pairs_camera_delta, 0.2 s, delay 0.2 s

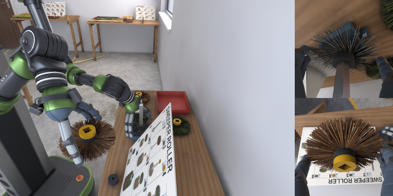R -154 98 445, 35 79 51, -2 -54 84, 126, tips 0 -76 145, 12 75 146, -12 75 146. L -32 133 806, 27 91 31, 62 -41 67, 126, tips 0 76 144, 12 -76 145, -12 -75 145. Base. Camera 601, 3 -84 -54

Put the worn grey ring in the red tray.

R: position x=+0 y=+0 z=+0 grip=-7 thumb thumb_x=+0 thumb_y=+19 thumb_z=+6 index index_x=+0 index_y=-13 index_z=+4 middle middle_x=+0 middle_y=-17 middle_z=+5 | L: position x=+0 y=+0 z=+0 grip=-9 thumb thumb_x=+0 thumb_y=-24 thumb_z=+5 index index_x=+0 index_y=+16 index_z=+5 middle middle_x=+0 middle_y=+15 middle_z=+5 | base forward=+0 left=+0 turn_left=+0.0
